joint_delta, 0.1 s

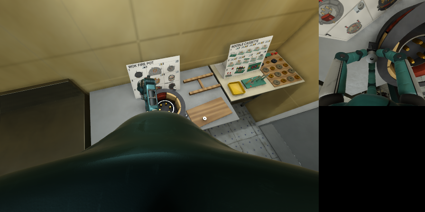R joints -8 18 80 22 -65 144, 534 98 131, 0 -1 -100, -77 -64 1, 27, tips 0 -22 152, 18 11 152, -19 11 153. Torso joints 839. Base. Camera 90 -1 911, 41 -1 -91, -2 -100 0

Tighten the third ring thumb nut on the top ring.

R535551417647363183502t500499499i501501499m498501499 B500500500
